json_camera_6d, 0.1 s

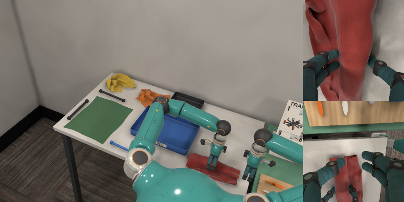R 433 327 1306, -5 77 63, -43 56 -71, 29, tips 0 -24 145, 12 23 147, -12 23 147. L 303 310 1444, -8 81 59, 42 -51 75, 50, tips 0 34 145, 12 -33 147, -12 -33 147. Base. Camera 1163, 5 -77 -64
{"right": {"position": [0.433, 0.327, 1.306], "rotation": [0.902, 0.306, -0.305, -0.429, 0.555, -0.713], "gripper": 0.029, "thumb": [0.000, -0.024, 0.145], "index": [0.012, 0.023, 0.147], "middle": [-0.012, 0.023, 0.147]}, "left": {"position": [0.303, 0.310, 1.444], "rotation": [-0.903, -0.306, 0.300, 0.421, -0.506, 0.753], "gripper": 0.050, "thumb": [0.000, 0.034, 0.145], "index": [0.012, -0.033, 0.147], "middle": [-0.012, -0.033, 0.147]}, "base": [0.000, 0.000, 0.000]}

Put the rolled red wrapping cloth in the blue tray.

{"right": {"position": [0.433, 0.327, 1.306], "rotation": [0.902, 0.306, -0.305, -0.429, 0.555, -0.713], "gripper": 0.030, "thumb": [0.000, -0.024, 0.145], "index": [0.012, 0.023, 0.147], "middle": [-0.012, 0.023, 0.147]}, "left": {"position": [0.303, 0.312, 1.446], "rotation": [-0.903, -0.306, 0.300, 0.421, -0.506, 0.753], "gripper": 0.050, "thumb": [0.000, 0.034, 0.146], "index": [0.012, -0.033, 0.147], "middle": [-0.012, -0.033, 0.146]}, "base": [0.000, 0.000, 0.000]}
